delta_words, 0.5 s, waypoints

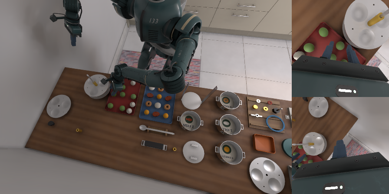R -469 588 594, -40 86 -31, -61 1 80, 0. L -259 756 354, -48 86 -16, -30 0 95, 42. Base. Camera 833, -5 93 37, 100 6 0

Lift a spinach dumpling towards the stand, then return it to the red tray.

R right 0 L left 9 down 44 away 3 tipaway 0 B500500500
